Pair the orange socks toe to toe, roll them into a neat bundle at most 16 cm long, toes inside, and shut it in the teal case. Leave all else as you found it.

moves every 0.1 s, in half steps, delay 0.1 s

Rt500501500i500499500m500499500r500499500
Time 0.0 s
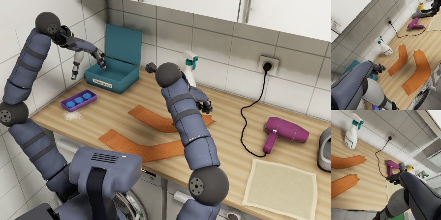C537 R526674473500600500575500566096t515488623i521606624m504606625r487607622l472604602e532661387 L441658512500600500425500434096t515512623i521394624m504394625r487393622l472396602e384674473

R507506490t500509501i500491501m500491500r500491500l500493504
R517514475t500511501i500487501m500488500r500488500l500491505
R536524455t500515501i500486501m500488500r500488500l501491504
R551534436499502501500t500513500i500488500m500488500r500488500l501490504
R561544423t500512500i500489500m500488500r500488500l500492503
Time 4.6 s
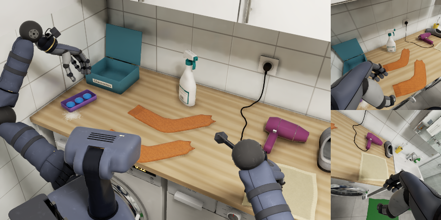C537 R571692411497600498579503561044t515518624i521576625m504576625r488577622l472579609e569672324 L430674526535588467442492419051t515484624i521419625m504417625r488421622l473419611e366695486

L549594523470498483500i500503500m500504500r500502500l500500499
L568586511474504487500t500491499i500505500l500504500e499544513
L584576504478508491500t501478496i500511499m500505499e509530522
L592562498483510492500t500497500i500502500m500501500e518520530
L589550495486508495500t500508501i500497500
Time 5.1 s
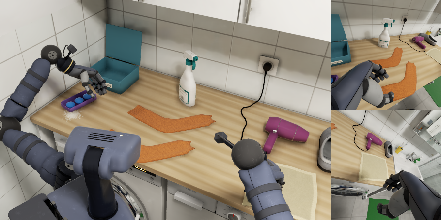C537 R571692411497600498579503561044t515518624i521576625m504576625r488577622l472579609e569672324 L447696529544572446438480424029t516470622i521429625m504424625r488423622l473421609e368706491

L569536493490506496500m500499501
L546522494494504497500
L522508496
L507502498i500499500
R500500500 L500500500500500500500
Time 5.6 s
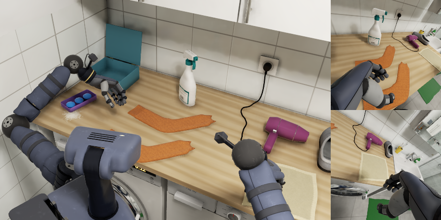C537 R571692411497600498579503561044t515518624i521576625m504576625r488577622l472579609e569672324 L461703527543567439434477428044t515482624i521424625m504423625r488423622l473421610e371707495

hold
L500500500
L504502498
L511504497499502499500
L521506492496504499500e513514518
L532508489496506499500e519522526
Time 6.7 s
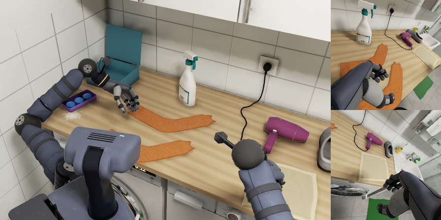C537 R571692411497600498579503561044t515518624i521576625m504576625r488577622l472579609e569672324 L477706520536563431427473437044t515483624i521424625m504423626r488423622l473421610e384713507

L592494435505518507500e573490545
L593490425509518511500e583476546
L593490417515516514500e585460540
L586490410520516513500e588448532
L577490405525514515500e589434522
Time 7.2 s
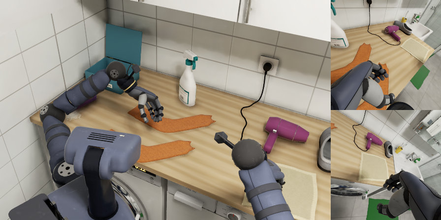C537 R571692412497600498579504561044t515518624i521576625m504576625r488577622l472579609e569672324 L500704501519572433421471447044t515483624i521424625m504423626r488423622l473421610e406705518

L567492407529510516500e585424511
L557494411532508516500e578414498
L546500420536504514500e570410486
L537504431537502513500e561408475
L529506442537498510500e551410465
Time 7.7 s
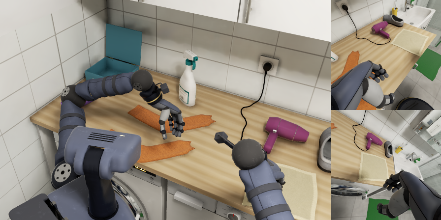C537 R571692412497600498579504561044t515518624i521576625m504576625r488577622l472579609e569672324 L515704479503590456420476445044t515483624i521424625m504423626r488423622l473421610e426683516

L521506454537496507500e539414457
L514506467536494506500e534424455
L509506476533494506500e526432454
L506506484528494505500e520444458
L504504490521494503500e514456464
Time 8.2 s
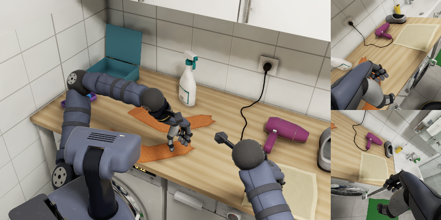C537 R571692411497600498579504561044t515518624i521576625m504576625r488577622l472579609e569672324 L519706470498599487424490436044t515483624i521424625m504423626r488423622l473421610e434663505

L503502494516496501500e509468473
L501502499510498501500
hold
L500500500
hold
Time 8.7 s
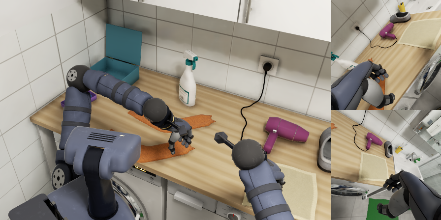C537 R571692412497600498579504561044t515518624i521576625m504576625r488577622l472579609e569672324 L520707469497600497426496433044t515483624i521424625m504423626r488423622l473421610e436659501

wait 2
B500500504
B500500512
B500500521
B500500529
L497500503 B500500536
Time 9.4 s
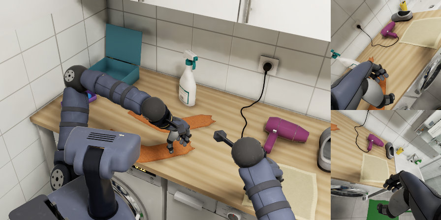C537 R570692416497600498576503565044t515518624i521576625m504576625r488577622l472579609e573672330 L516707472497600497429496430044t515483624i521424625m504423626r488423622l473421610e430659499

R499500501 B500500544
B500500551
R499500501500498500500 B500500557
B500500562
R499498501 B500500567
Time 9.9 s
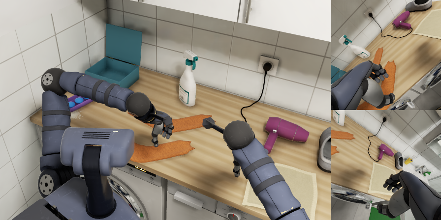C537 R563692436498600497563504578044t515518624i521576625m504576625r488577622l472579609e582672353 L500707481498600497442496418044t515483624i521424625m504423626r488423622l473421610e408659492

B500500572
L497500500501498499500 B500500576
B500500580
B500500583
B500500584
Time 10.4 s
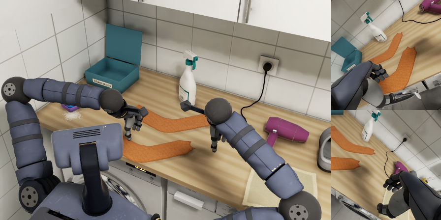C537 R545692464499600497539504592044t515518624i521576625m504576625r488577622l472579609e586672390 L472707489499600497468497405044t515483624i521424625m504423626r488423622l473421610e380659474

B500500585
B500500585
B500500585
B500500583
B500500581
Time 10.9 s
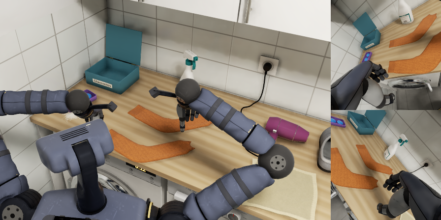C537 R517692487500600496508504600044t515518624i521576625m504576625r488577622l472579609e579672430 L439707489500600497499497400044t515483624i521424625m504423626r488423622l473421610e357659446

B500500578
B500500575
B500500570
B500500565
B500500559
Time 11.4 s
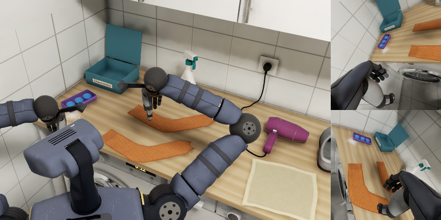C537 R487692500501600497481504598044t515518624i521576625m504576625r488577622l472579609e563672461 L412707480501600497526497404044t515483624i521424625m504423626r488423622l473421610e345659418

B500500553
B500500546
L503500500 B500500539
R503500500 B500500531
B500500523
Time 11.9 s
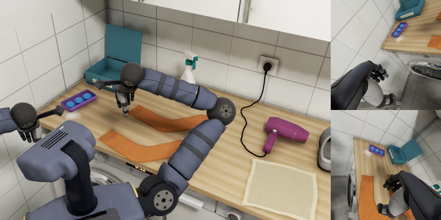C537 R466692503502600497464504593044t515518624i521576625m504576625r488577622l472579609e549672477 L396707471502600497543497410044t515483624i521424625m504423626r488423622l473421610e342659399

L501498501499502501500 B500500515
R503500500 B500500508
R503500500500502500500 L501500501 B501500498
B505500486
B510500471
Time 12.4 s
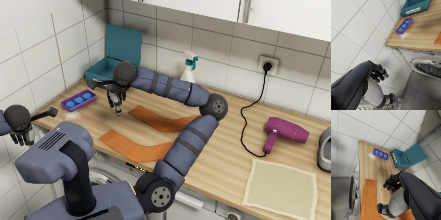C537 R463692504502600497461504592044t515518624i521576625m504576625r488577622l472579609e548672479 L394707469501600497545497411044t515483624i521424625m504423626r488423622l473421610e341659398

B515500458
R502502504 L502502504 B518499447
L503500503 B521499437
B524498430
R503500500 B526498426
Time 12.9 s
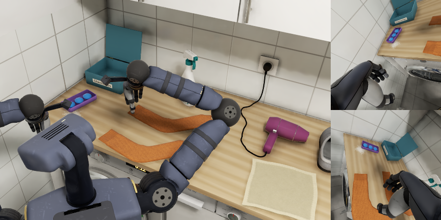C537 R481692509501600497479504598044t515518624i521576625m504576625r488577622l472579609e561672468 L407707488501600497528497404044t515483624i521424625m504423626r488423622l473421610e343658431

B527498424
B527498424
B527498425
L501500499 B525498430
B522499437
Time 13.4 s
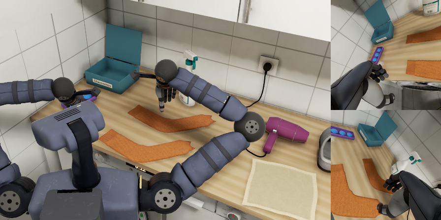C537 R510692511500600496507504600044t515518624i521576625m504576625r488577622l472579609e575672450 L432707512500600496500496400044t515483624i521424625m504423626r488423622l473421610e355658474

B519499445
B516499455
B512499467
R497500500 B507500481
L496498499
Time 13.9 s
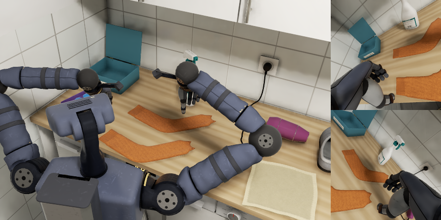C537 R527692509499600496524504597044t515518624i521576625m504576625r488577622l472579609e580672438 L451707522499600496483496402044t515483624i521424625m504423626r488423622l473421610e366658496

hold
hold
hold
hold
R499520504 L502514504
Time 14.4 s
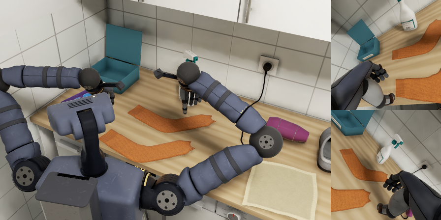C537 R527692508499600496524504597044t515518624i521576625m504576625r488577622l472579609e580672438 L451707522499600497483497402044t515483624i521424625m504423626r488423622l473421610e366659495

R495540509500498500500 L500528508
R492558514 L502540515
R494570519500496500500 L502548518
R494574519 L502552518
R492574517500498500500e507518510 L504550517
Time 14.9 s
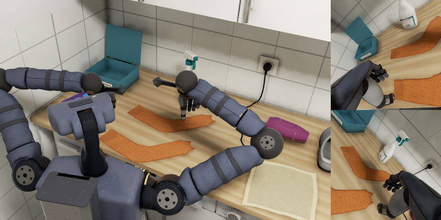C537 R526705512500600496522504597044t515518624i521576625m504576625r488577622l472579609e583678441 L452716525499600496483496402044t515483624i521424625m504423626r488423622l473421610e367662500

R492574517500498500500e506514508 L504550517
R492574517500496500500 L502552518
R492574517 L502550518e508514518
R492574517501496501500 L502552518e509514517
R492572517 L504550517e508516518
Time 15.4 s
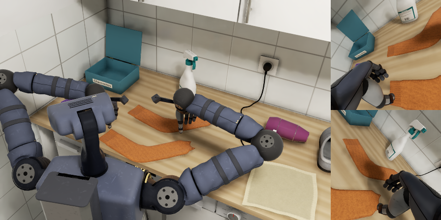C537 R524725516500600496520504598044t515518624i521576625m504576625r488577622l472579609e584682445 L453730530499600497483496402044t515483624i521424625m504423626r488423622l473421610e369666505

R494570516500498500500 L504548517e509520519
R493558513500498500500 L502540515e506516517
R495542512500498500500 L500530511
R497522506 L502516504
hold
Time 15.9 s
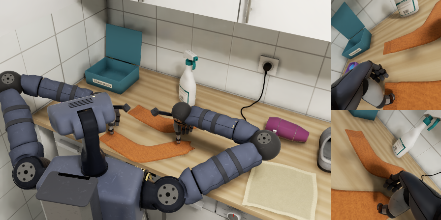C537 R522740520500600496517504598044t515518624i521576625m504576625r488577622l472579609e584686450 L453740534499600496483496402044t515483624i521424625m504423626r488423622l473421610e371670509

hold
hold
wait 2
R500506500 L499506499
R504520501501498501500 L497520500500498500500
R506526503 L497524500
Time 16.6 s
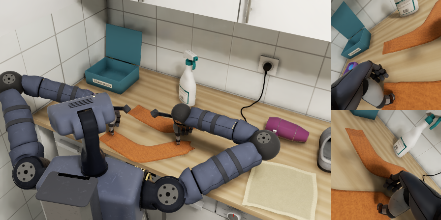C537 R522741520499600496517504598044t515518624i521576625m504576625r488577622l472579609e585687450 L453741534499600497483497402044t515483624i521424625m504423626r488423622l473421610e371671509

R504518501 L499518499
R500510500 L499510499
R499508499 L499508499
R499508499 L500508500
R500510500 L500508500
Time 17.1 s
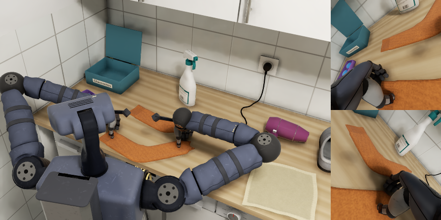C537 R523745521499600497517503599044t515518624i521576625m504576625r488577622l472579609e585689450 L453745534499600497483497401044t515483624i521424625m504424625r488423622l473421610e371672511

R500510500 L500508500499500499500
hold
Rt500505500i500495500m500495500r500495500l500495500 L500508500t500495500i500504500m500505500r500505500l500504500
hold
Rt500505500r500495500l500495500 Li500504500r500505500
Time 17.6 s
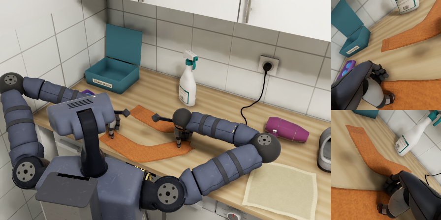C537 R523745521499600498517502599041t515519624i521576625m504574625r488575622l472576609e585689450 L453745534500600497484497401041t515481624i521425625m504426625r488426622l473423610e371672511

Rt500505500i500495500m500495500r500495500l500495500 Lt500496500i500504500m500505500r500505500l500504500
R501508499t500505500i500495500r500495500l500495500 Lt500496500m500505500r500505500l500504500
Ri500494500m500495500r500495500l500495500 Lt500496500i500505500m500505500r500505500l500504500
Rt500505500i500494500m500495500r500495500l500495500 Lt500495500m500505500r500505500l500504500
Rt500505500i500494500m500495500r500495500l500495500 Li500505500m500505500r500505500l500505500
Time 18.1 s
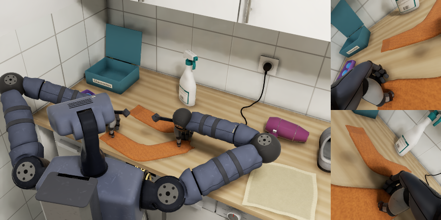C537 R523745521499600498517502599031t515524625i521573626m504567625r488567622l472569609e585689450 L453745534500600497484497401032t515476625i521426625m504433625r488433622l472429610e371673511

Rt500505499i500493499m500495500r500495500l500495500 Lt500495500i500505500m500505500r500505500l500505500
R500508497t500506499i500492499m500495500r500494500l500495500 Lt500495500i500506500m500505500r500505500l500506500
Rt500505500i500493500m500495500r500494500l500495500 Lt500495500i500506500m500505500r500505500l500506500
Ri500495500m500495500r500494500l500495500 Lt500495500i500507500m500505500r500505500l500506500
Rt500504500i500494500m500495500r500494500l500495500 Lt500495500i500507500m500505500r500505500l500506500
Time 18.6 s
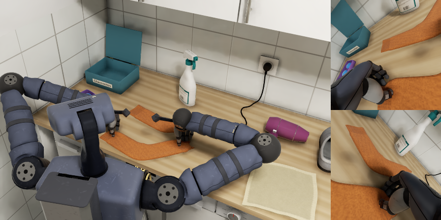C537 R523745520499600498517502599018t515530624i521566626m504559625r488559622l472561609e585689450 L453745534500600497484498401021t515470625i521429626m504441625r488441622l472437610e371673511

R500508500t500505500i500493499m500495500r500494500l500495500 Lt500494500i500508499m500505500r500505500l500506500
Rt500506500i500494500m500495500r500494500l501495500 Lt500494500i500509499m500505500r500505500l500506500
R501508501t500506500i500494500m500495500r500494500l501495500 Lt500494500i500508499m500505500r500506500l501506500
Rt500501500i500495500m500495500r500495499l500495500 Lt500494500i500506500m500505500r500506500l501506500
R502510504i500494500m500494500l500495500 L500508503t500493500i500505500m500506500r500505500l501505499
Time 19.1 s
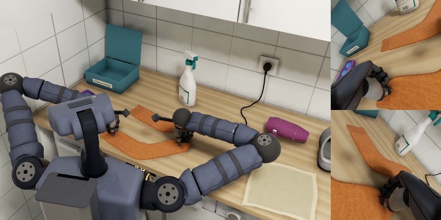C537 R523745520499600497516503599006t515534625i521557626m504552626r487550622l473553609e585689450 L453745533500600497483497401005t515464625i521439625m504448626r488449622l472447610e371673511

Ri500494499 Lt500498499i500505500
Rt500500499i500494499r500499500 Li500506500
R501510501i500494499 Li500506500
Li500506500
Rt501511498i500498499m500497499 Li500507499
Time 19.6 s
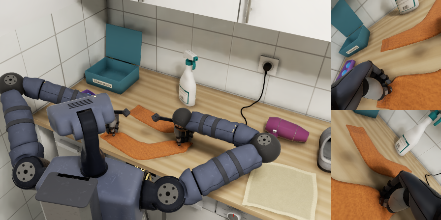C537 R523745520499600497516503599001t515532624i521549625m504547626r487547621l472549609e585689450 L453745534500600496483497401000t515464625i521446626m504452626r488453622l473451609e371673511

Rt503525492i499492496m501494497 Lt500496499i500503499m500502499
R501510501t504537483i498486492m501490494 L499510501t501481494i499509496m501505497
Rt505538480i498482490m501489493 Lt503467486i498515493m501509495
Ri498481490 L499508501t505458478i498520490m501512493
R501510501 Lt505458478
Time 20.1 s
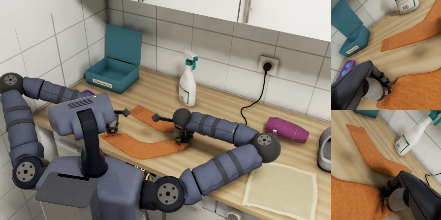C537 R523745520499600497516503599000t516539623i522550625m505547625r487547621l472549609e585689450 L453745534500600496483497401000t516464625i523452625m504453626r488453622l473451609e371673511

hold
R501510501i498480490
Lt505460478
Li497522489
hold
R503508503 L500506503
R506492503i497480490 L506490505501500501500
R510472507501500499500 L510470507
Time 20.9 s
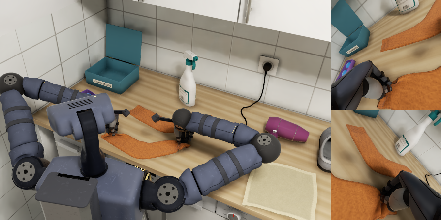C537 R523745520499600497516503599000t516539623i521550625m505547625r487547621l472549609e585689449 L453745534500600496484496401000t515462625i522450626m505452626r488453622l473451609e371672510

R514448508 L516450506503500500500
R516434506 L517438508506500500500
R513442504503502500500 L513444507
R510458504 L510458507503500500500e507480487
R504478504501500499500 L507478504
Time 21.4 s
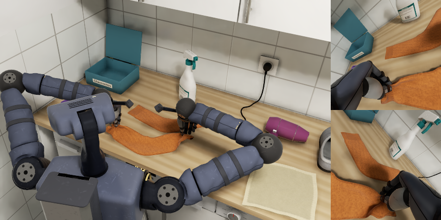C537 R527732522500600499517501599000t516540623i522549625m505547625r487547621l472549609e585686446 L456732536499600500483499401000t516461625i522450626m505452626r488453622l473451609e373667508

hold
hold
hold
hold
hold
hold
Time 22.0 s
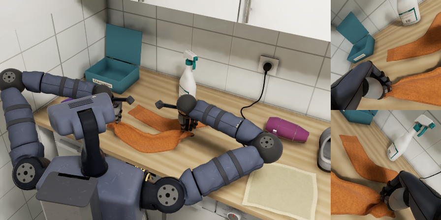C537 R527730522500600499517501599000t516540623i522549625m505547625r487547621l472549609e585686446 L457730536500600500483500401000t516461625i522450626m505452626r488453622l473451609e373666507

hold
R512486505 L513486507500502500500
R526470510500502500500e502494486 L527470514
R540452515e502492483 L542452522500502500500
R547442519499504501500e502494486 L552442529497504500500
R551444531e498494496 L557444542497504500500
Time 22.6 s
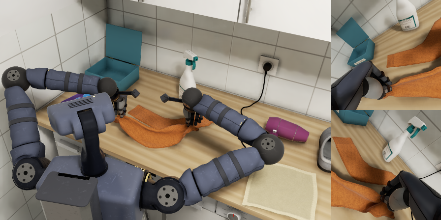C537 R534721525500600499519501598000t516540623i522550625m505547625r487547621l472549609e585685443 L465721540499600499481499402000t516461625i522450626m505452626r488453622l473451609e380664508

R550458543497504500500e495492509 L556458554497504500500
R539486561496502502500e488490527 L544486568497502500500
R528512572494500500500 L530514574494500500500
R520532576494500500500 L519532577494500500500
R514540573494500500500 L513540574494500500500
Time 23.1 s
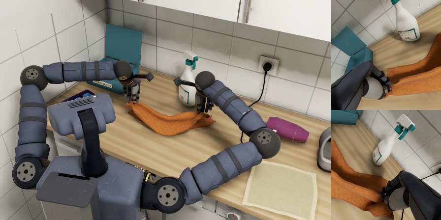C537 R544719541499600494520506598000t516540623i522550625m505547625r487547621l472549609e582683451 L476719557498600494480494402000t516461625i522450626m505452626r488453622l473451609e393668514

R511544567494500500500i497479489 L511544567494500500500
R510544563496500502500 L512544563494500500500e533534523
R509546558496500502500 L511546559496500502500
R511548551494500500500 L509548549496500502500
R507550534494500500500t505534481 L506550532494500500500
